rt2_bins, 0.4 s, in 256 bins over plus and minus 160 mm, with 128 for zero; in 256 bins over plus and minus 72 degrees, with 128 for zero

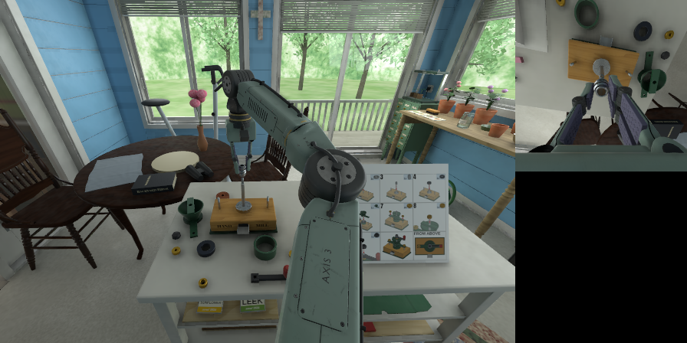R 818 128 240, 0 0 -100, -32 95 0, 24. Base. Camera 246 11 551, 86 10 -50, 12 -99 0

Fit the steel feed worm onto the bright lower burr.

0 127 129 111 128 128 128 254 128 128 128
